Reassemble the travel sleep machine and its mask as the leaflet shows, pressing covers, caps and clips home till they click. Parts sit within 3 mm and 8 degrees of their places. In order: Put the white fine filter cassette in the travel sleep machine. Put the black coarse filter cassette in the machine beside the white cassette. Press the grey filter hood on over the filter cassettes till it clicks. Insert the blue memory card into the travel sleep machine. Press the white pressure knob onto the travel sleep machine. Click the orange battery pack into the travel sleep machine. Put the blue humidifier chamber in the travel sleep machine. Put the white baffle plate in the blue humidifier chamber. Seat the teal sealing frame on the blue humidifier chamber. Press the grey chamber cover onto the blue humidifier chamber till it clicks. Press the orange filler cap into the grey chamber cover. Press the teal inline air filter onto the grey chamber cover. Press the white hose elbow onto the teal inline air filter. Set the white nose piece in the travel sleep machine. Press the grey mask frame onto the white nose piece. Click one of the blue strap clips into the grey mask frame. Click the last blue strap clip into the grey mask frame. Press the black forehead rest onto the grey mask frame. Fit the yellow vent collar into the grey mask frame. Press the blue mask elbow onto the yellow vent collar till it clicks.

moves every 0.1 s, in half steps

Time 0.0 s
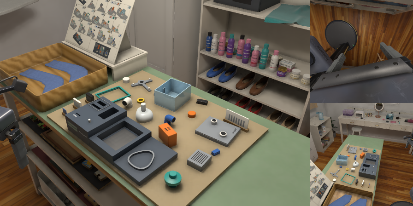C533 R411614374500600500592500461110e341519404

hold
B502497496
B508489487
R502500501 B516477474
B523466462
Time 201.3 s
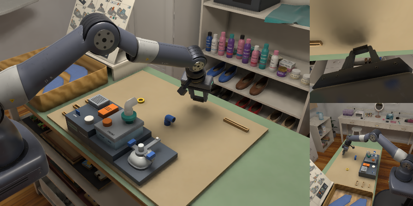C533 R539659500519591536411500546043e458572450

R441424411497512501500
R442446409497512501500
R440470408499514502500
R442488409499514502500
R442496409499512502500
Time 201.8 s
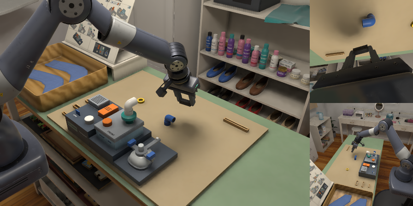C533 R523649475523592533417500556043e445546438

R442500409499512502500
R442500409497514501500
R442498409498514499500
R442498409500512500500
R442500409500512500500
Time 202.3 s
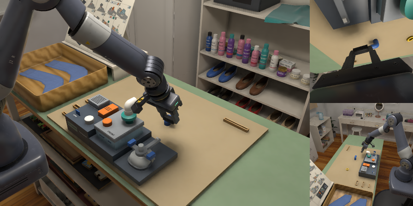C533 R509649453526592530424500565043e435534426

R446500414500512500500
R456502430499510502500
R469506449499508502500
R484510473
R493512489
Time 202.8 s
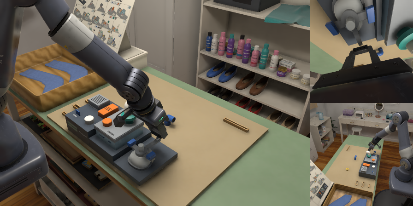C533 R498650437528592528430500571043e429530419

hold
hold
hold
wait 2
R499502502
R499504502
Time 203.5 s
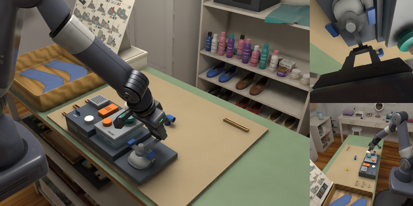C533 R498651437528592528430500571043e430530419

R500508500
R500512500500502500500
R500514500
R498514499
hold
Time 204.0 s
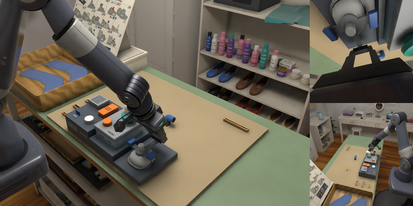C533 R498655437528592528430500572043e432532419

hold
hold
hold
R495506496497500501500
R492512493495500503500
R489520490494500504500
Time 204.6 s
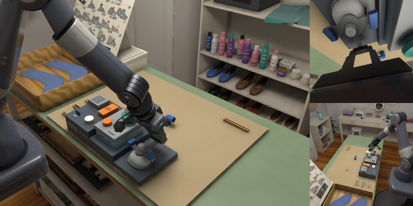C533 R498655437528592527430500572043e432532419

R484526486496500507500
R480532483493498508500
R479534482492498510500
R477536482
hold
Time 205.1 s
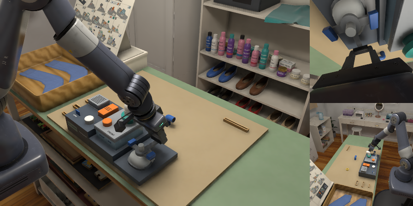C533 R498655436528592526430500572043e433532419

hold
R499500496500500500500
hold
R499502496
hold
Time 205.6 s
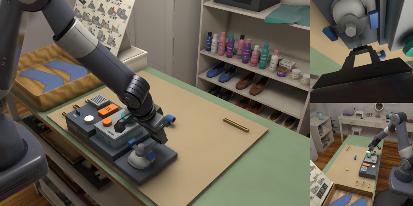C533 R499655436528592527431500572043e433532419

hold
R499500497
R498500499
R496504499497498501500
R491510495495498503500
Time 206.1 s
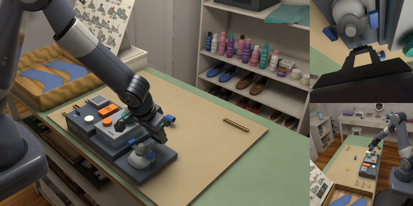C533 R498655436528592526430500572043e433532419

R491508497497498501500
R496500501500498500500
R499494502502498501500
R501490503
R500490500
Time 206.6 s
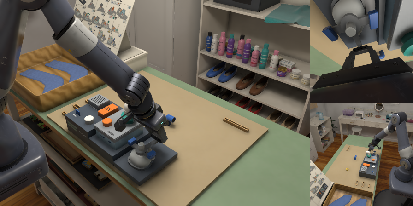C533 R498654437528592527430500571043e432532419

hold
hold
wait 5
R499498502
hold
hold
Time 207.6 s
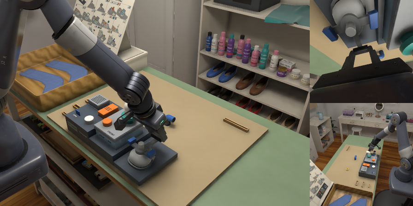C533 R498653437527592527429500571043e432531419

R499502502
R499506502
R500506500
R500504500501500498510
R500502500501500498509
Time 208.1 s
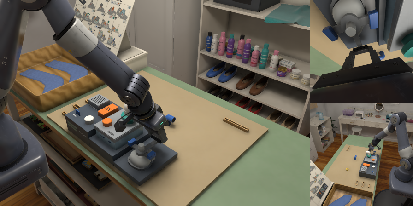C533 R498655437528592527429501571044e433532419

hold
hold
R498498499
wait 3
R500490500
R500478500
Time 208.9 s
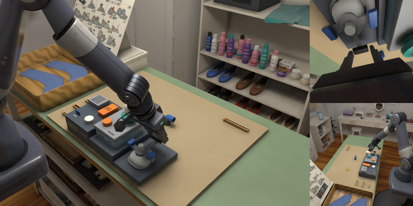C533 R498654437528592527429501571052e432531419

R498454499
R497430501
R497416509497498501500
R494418523496494501491
R488434553491486501500
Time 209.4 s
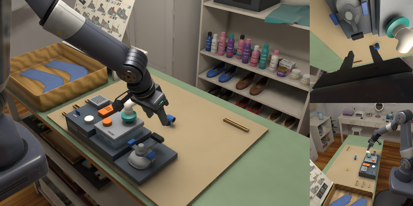C533 R498636440527593526428502569046e420524420

R480456584486478504500
R476478608482472504500
R474496616481468506500
R472520619481466506500
R474542620483466507500
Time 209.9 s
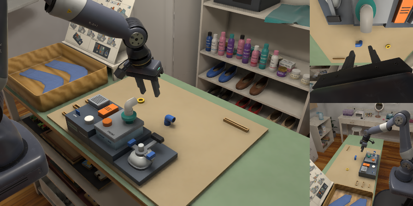C533 R492632467518597516412508547043e418525432

R472564619482466509500
R473580618484466509500
R473588618486466510500
R474588616487466508500
R474584609489468509500
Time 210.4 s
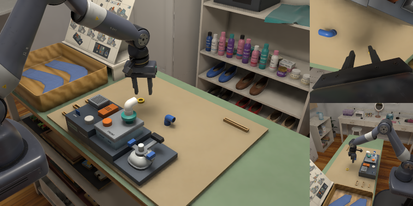C533 R485653500506600504401505516043e430542457

R477576594490474509500
R485554563494482506500
R494530532499490504500
R499510510
hold
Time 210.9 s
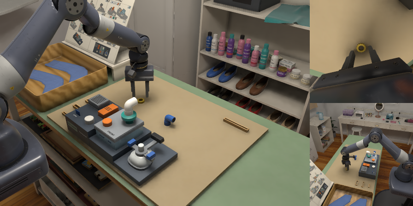C533 R482666516500600499400500501043e434555470

hold
R499498497500500500500
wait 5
R499496496
hold
hold
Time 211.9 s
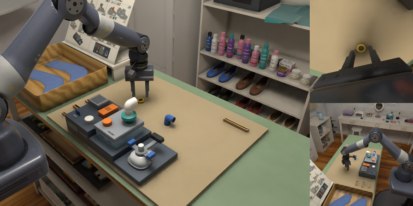C533 R482666516500600499400500501043e434555470

hold
R499504497
R499510496
R499520496
R501524496
R501520498
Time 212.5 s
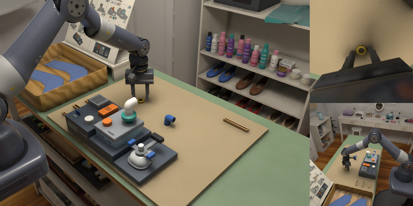C533 R482670515500600499400500501043e435557470

R499512497
R499506497
hold
hold
R498498499502500501495
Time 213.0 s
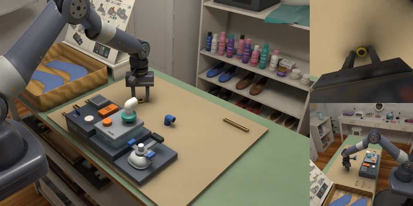C533 R482672515500600499400500501043e436558471

hold
R501498498500500500495
R501498498500500500495
R499498497500500500495
R499498497500500500495
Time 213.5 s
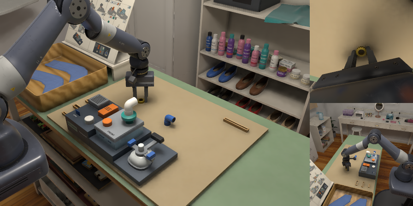C533 R482672515500600499400500501031e436558471

hold
R498500499500500500495
hold
hold
R501498498
R501498498500500500505
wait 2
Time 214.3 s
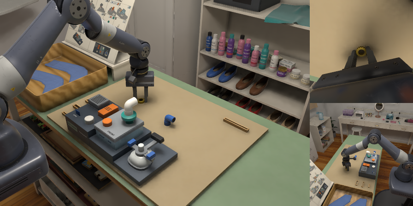C533 R482672515500600499400500501031e436558471

R499490497
R499476497
R499452497
R498428493
R501414473
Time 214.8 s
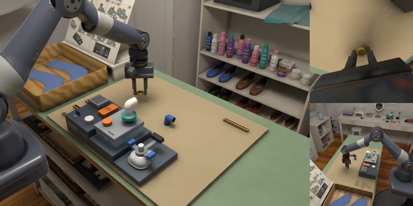C533 R482660514500600499400500501031e433553468

R503410448
R503408421
R504408400
R504408387
R503412389
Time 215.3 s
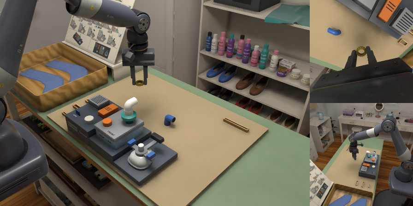C533 R483635490500600500400500501031e425534450

R502422387
R503438385
R505464386498498499500
R504486387
R504496387
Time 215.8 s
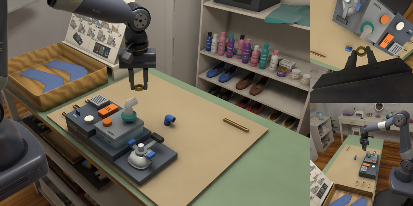C533 R484624459500600499400500500031e416524433

R503502389
R503514389
R504530387
R505554396498500499500
R503576410
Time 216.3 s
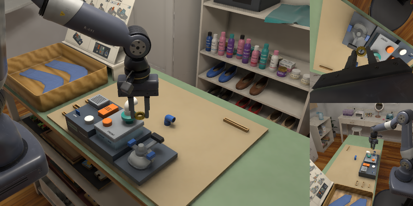C533 R485633430500600499400500500031e416523422

R501584439
R500576468
R500552487
R499530496
R500512500
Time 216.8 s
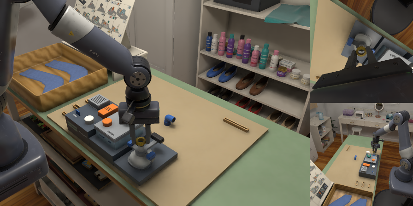C533 R485648423500600499400500500031e426528420

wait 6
R499500502
hold
hold
hold
R499500497
R499504497500498500500
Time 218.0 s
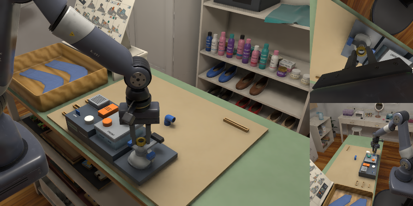C533 R485648424500600499400500500031e427528420

R499508497
R498510499
R498510499
R500508500
R500504500
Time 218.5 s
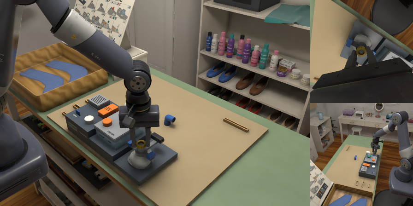C533 R485651423500600499400500499031e428529420

hold
R498500499
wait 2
R498508499
R498516499
R500520500
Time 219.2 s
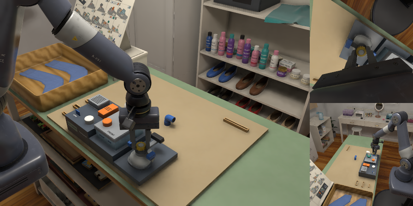C533 R485653423500600499400500499031e430530420

R500518500
R500510500
hold
R498502499
hold
R498502499500500500510
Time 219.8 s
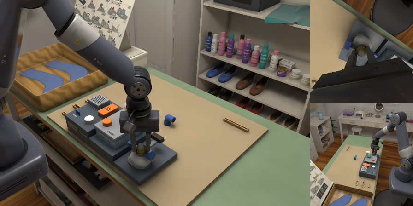C533 R485655423500600499400500499031e431531421

R498502499500500500509
hold
hold
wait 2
R500490500
R500478500
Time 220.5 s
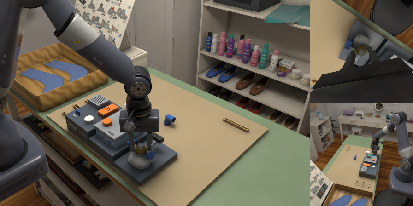C533 R485655423500600499400500499040e431531421

R502460507500496500500
R506448519500492500500
R519458544500482500500
R530476569500470500494
R536492586500462500500
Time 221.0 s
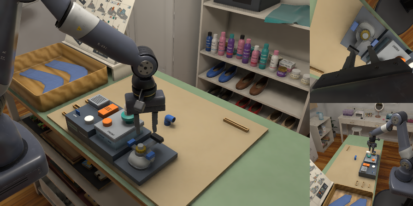C533 R490645435500600498402500481040e427529424

R538498593502460501500
R540500596502460501500
R540500596502458501500
R540508596502458501500
R540520596500458500500
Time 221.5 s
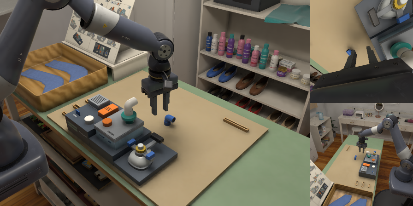C533 R501646462499600499417499445034e436537437

R536540588501462498500
R531554576503466499500
R521546549502478501500
R512528527502488501500
R503510509
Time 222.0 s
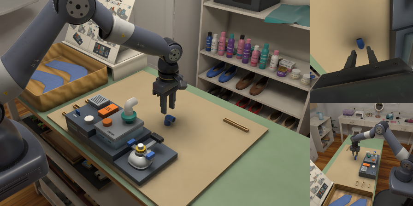C533 R508657477499600499432499427034e445550447

R499502502501500498500
hold
R499498497
hold
hold
hold
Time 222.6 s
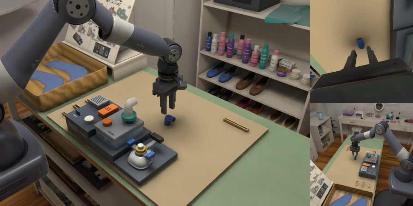C533 R508657477500600499431499427034e445550448

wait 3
R497498497
hold
R498498499
hold
R498500499
R499508497500502500500
R501518498500504500500
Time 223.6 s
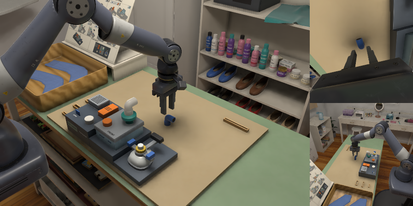C533 R508658477500600499431499428034e445550448

R501534498
R499546497
R498540499
R498524499
R498510499
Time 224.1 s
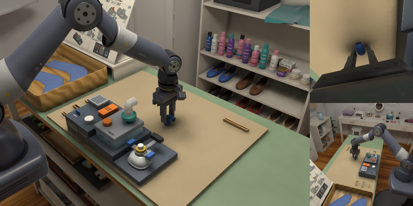C533 R508667477500600499430499429034e448555449

hold
hold
R499498497500500500466
hold
hold
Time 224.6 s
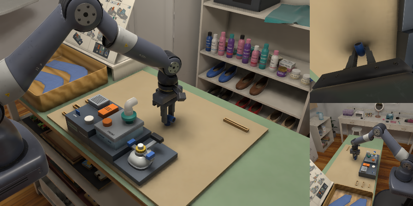C533 R508668476500600499430499429026e448555449

hold
hold
hold
R496490494500494500500
R491478484500486500500
R484452461502470501500
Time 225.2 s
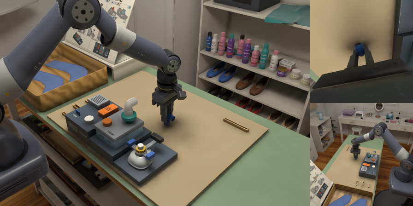C533 R506665474500600499436499423021e447553448

R476428441502452501500
R468414426500440500500
R464416420500434500500
R464428418500432500500
R464448418498432499500
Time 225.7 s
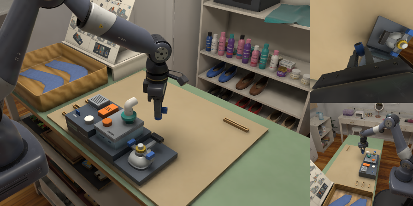C533 R499645456500600501483501402021e434535435

R464472418498430499500
R464490418499432502500
R464498418499432502500
R466498419498432499500
R466502425498434499500
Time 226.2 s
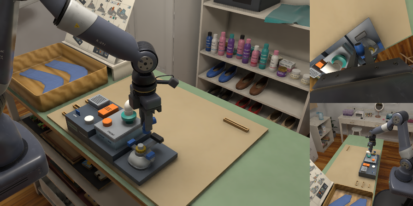C533 R488642432500600500551500414021e426528424

R471506435500442500500
R481508456500462500500
R489510475498480499500
hold
R498502499500498500500
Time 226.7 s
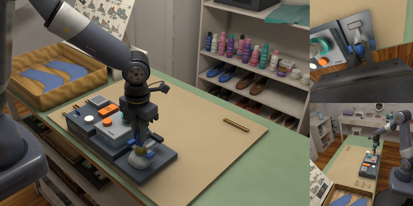C533 R484644424500600500571500430021e423526420

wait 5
R500500500
hold
R500500500
hold
hold
R498502499
R498504499
R498506499
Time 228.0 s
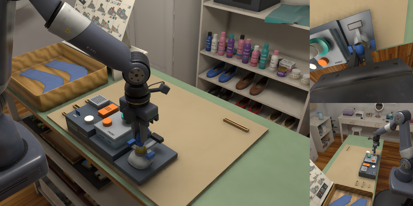C533 R484645424500600500571500430021e424527420

R498510499
R498512499
R500510500
R500506500
hold
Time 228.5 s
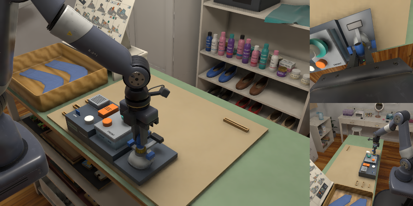C533 R484647424500600500571500430021e426528420

hold
R498506499
R498512499
R500512500
R500508500
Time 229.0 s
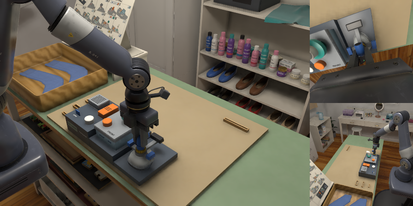C533 R484649424500600500571500430021e427528420

R500516500
R498526499
R498532499
R498536499
R498538499
hold
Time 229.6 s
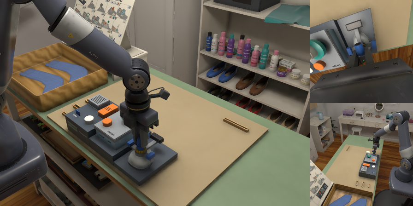C533 R484649424501600500571500430021e428528420

hold
R498518499
R498502499
R498496499
R498492499
hold
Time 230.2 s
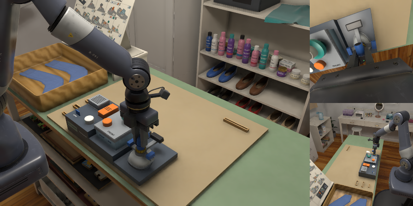C533 R484648423500600500571500430021e426528420

hold
hold
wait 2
R500502500
R500504500
R498504499
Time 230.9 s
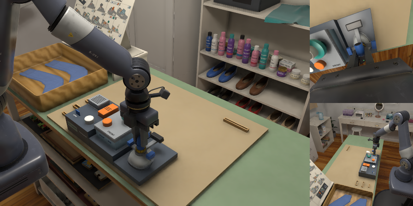C533 R485649423500600500571500430021e427528420

R498504499500500500510
R498502499500500500509
hold
hold
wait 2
R500490500
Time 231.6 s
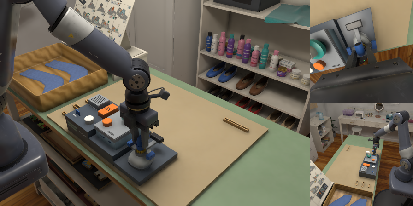C533 R484649423500600500571500430030e427528420

R500478500
R499454496
R499430491500502500540
R498416487500504500500
R499412483500506500500
